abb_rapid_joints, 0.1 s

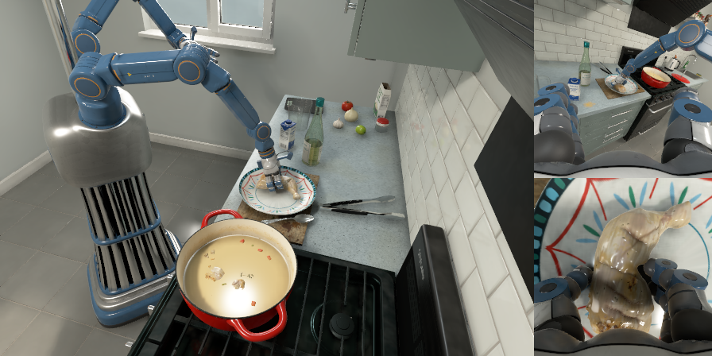R joints 29 62 -11 72 141 -17 -53, 546 -515 953, 27 -27 -93, -60 -80 6, 62, tips 0 -47 116, 15 33 118, -15 43 118. L joints 19 36 8 113 74 66 -40, 477 43 1275, 18 -98 -7, -92 -20 33, 115, tips 0 72 116, 15 -71 117, -15 -71 117. Torso joints 384. Camera -19 -1328 1720, 43 67 -61, 86 -50 5
T_ROB_R: MoveAbsJ [28.9,61.9,-10.9,71.7,140.6,-17.2,-52.9], vmax, fine, tool0;
T_ROB_R: g_MoveTo 62.0;
T_ROB_R: Set_thumb [0.0,-46.5,115.9];
T_ROB_R: Set_index [14.8,32.9,118.3];
T_ROB_R: Set_middle [-15.1,43.3,117.6];
T_ROB_L: MoveAbsJ [18.5,36.5,8.3,112.7,74.1,65.9,-40.2], vmax, fine, tool0;
T_ROB_L: g_MoveTo 114.6;
T_ROB_L: Set_thumb [0.0,72.0,115.6];
T_ROB_L: Set_index [15.2,-70.7,117.3];
T_ROB_L: Set_middle [-15.2,-70.7,117.3];
Set_torso [383.8];

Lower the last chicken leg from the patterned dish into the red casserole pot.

T_ROB_R: MoveAbsJ [28.9,61.9,-10.9,71.7,140.6,-17.2,-53.0], vmax, fine, tool0;
T_ROB_R: g_MoveTo 57.4;
T_ROB_R: Set_thumb [0.0,-45.3,116.4];
T_ROB_R: Set_index [14.8,25.9,117.3];
T_ROB_R: Set_middle [-15.3,42.8,117.5];
